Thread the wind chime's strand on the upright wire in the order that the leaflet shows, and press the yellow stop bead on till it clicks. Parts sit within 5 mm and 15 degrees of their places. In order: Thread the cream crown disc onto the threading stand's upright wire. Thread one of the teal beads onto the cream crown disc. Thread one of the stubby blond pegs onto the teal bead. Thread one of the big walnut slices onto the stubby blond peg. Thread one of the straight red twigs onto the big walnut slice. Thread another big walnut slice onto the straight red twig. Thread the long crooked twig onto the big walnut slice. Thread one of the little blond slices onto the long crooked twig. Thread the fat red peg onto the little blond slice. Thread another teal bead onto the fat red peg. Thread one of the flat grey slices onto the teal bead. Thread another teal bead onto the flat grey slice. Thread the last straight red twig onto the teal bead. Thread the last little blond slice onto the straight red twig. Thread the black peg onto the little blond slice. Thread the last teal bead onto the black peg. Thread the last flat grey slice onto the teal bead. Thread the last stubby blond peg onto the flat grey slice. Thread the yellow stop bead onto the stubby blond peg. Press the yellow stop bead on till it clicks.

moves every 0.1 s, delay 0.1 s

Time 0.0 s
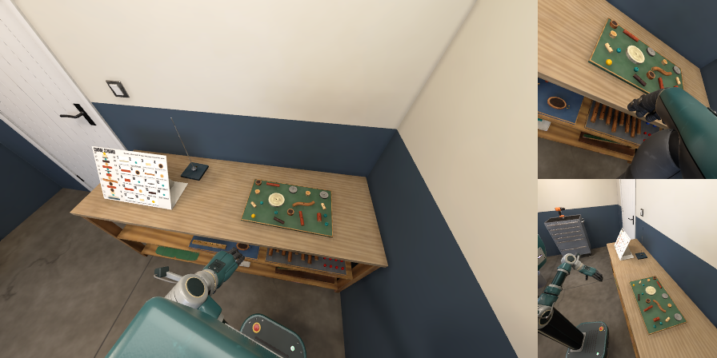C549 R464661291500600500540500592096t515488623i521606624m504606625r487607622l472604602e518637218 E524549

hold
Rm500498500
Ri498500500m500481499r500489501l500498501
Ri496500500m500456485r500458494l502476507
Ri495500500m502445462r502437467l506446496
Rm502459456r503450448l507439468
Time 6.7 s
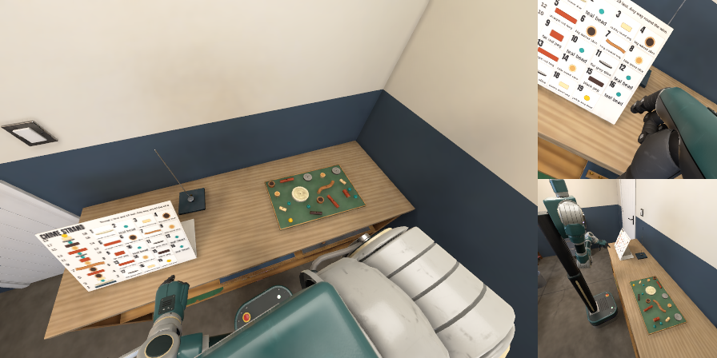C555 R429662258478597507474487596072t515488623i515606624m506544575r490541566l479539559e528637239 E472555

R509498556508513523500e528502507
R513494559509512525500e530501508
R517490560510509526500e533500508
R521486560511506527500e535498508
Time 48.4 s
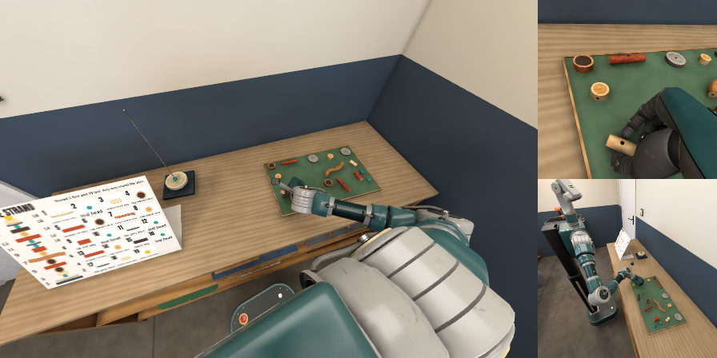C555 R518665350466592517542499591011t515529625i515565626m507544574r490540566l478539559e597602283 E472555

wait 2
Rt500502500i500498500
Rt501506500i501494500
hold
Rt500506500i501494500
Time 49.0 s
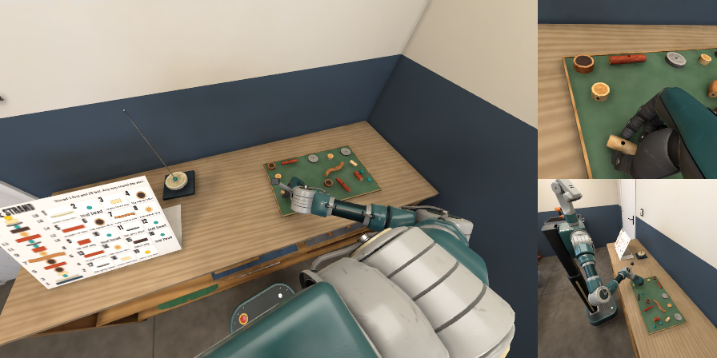C555 R518665350466592517542499591006t515532625i515562626m507544574r490540566l478539559e597603283 E472555

Rt500503499i500497499
Rt500505498i501494498m500500498r500500499l501501499
Rm500500497r500500497l501501498
Rt500507498i501493498m500500497l501500497
Rm500500497r500500497l500500498
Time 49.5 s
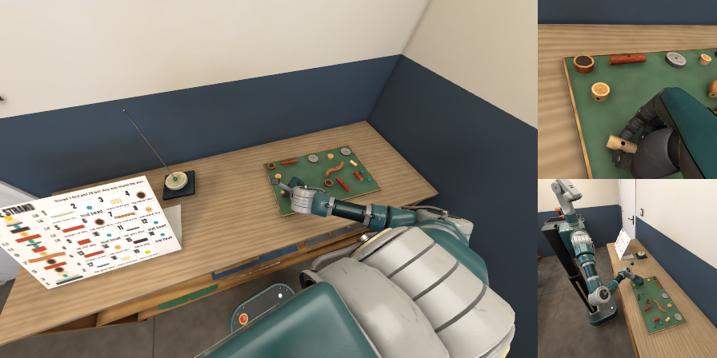C555 R518665350466592517542499591004t515533625i516560626m507544573r490540564l479540558e597603283 E472555

hold
Rt501507499i501494499m500500497r499501498l500501498
hold
R499488499
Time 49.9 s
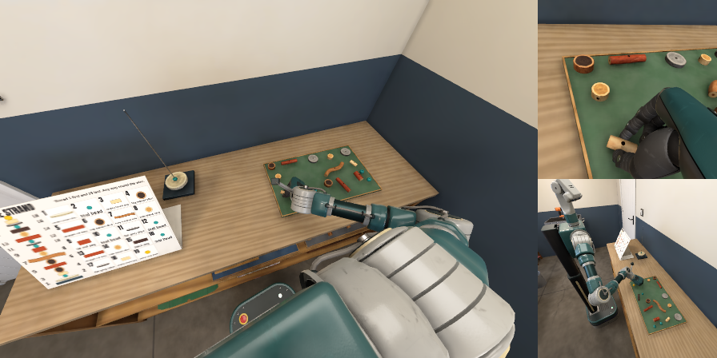C555 R518665350466592517542499591004t515533625i516560626m507544569r490541561l479540556e597603283 E472555

R498471499
R490459500500498500500
R478457501500494500500
R467458503500491500500e488499521
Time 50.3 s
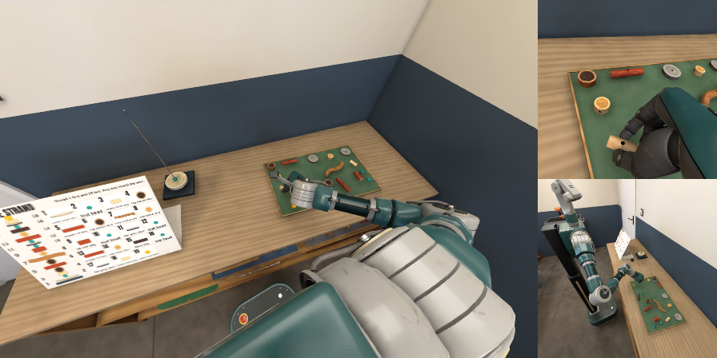C555 R515653350465592516540499592003t515534625i516560626m507544568r490541561l479540555e598600285 E472555

R460460504500489500500e482504524
R457461505500489500500e476508525
R457461504500488500500
R457460504500488500500
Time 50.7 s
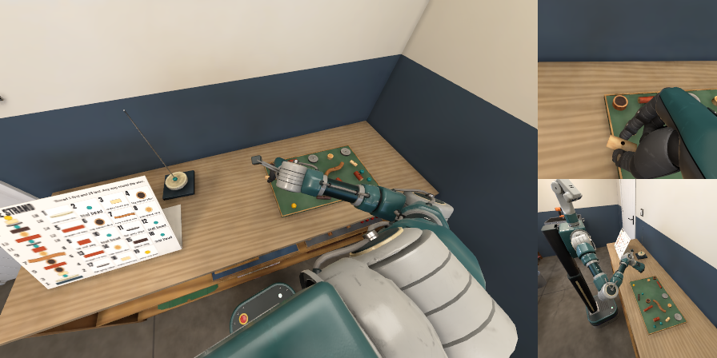C555 R500637352463592511526499597003t515534625i516560626m507544568r490541561l479540555e591602294 E472555

R458461504500488500500
R457461504500489500500
R457461504500489500500
R457461504500488501500
